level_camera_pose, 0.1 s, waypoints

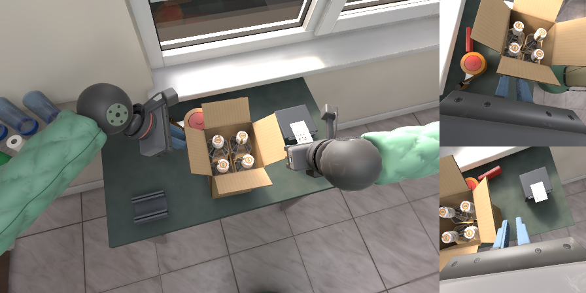R 199 548 238, -10 87 49, 98 0 19, 16. L -69 539 252, 56 82 10, 19 -1 -98, 16. Base. Camera 805, 3 91 40, 100 -3 0
R550637309490587549598500519016 L483635313556582510519499402016 B500500500

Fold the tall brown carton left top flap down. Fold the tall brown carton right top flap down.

R546633310490587549598500519015 L488631315556582510519499402014
